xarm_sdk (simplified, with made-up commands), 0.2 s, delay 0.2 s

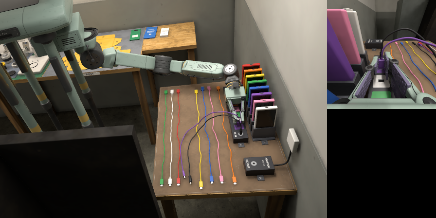R 774 -454 828, -25 -93 -27, -97 26 -1, 15. Base. Camera 403 -1226 1665, 7 75 -66, 97 -22 -15
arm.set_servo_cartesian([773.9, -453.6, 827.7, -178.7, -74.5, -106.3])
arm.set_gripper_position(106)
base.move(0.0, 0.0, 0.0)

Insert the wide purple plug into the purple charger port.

arm.set_servo_cartesian([775.2, -452.7, 812.7, -180.3, -73.1, -104.8])
arm.set_gripper_position(0)
base.move(0.0, -0.2, 0.0)
